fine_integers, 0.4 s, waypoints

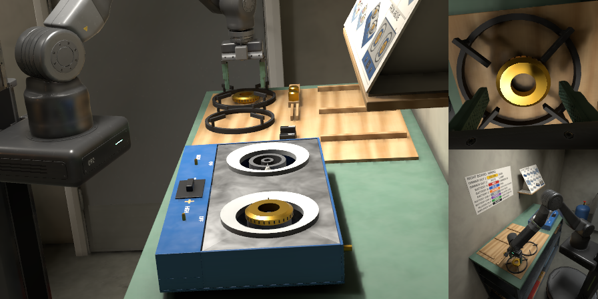R 340 491 878, 0 -1 -100, 97 25 0, 88. Base. Camera 1037 -1394 1416, -36 87 -34, 93 35 -8
33962,49087,87848,19158,24851,-69,8774,0,0,0

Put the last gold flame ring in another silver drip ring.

34021,49059,84397,19167,24879,-24,8774,14,-6,-4
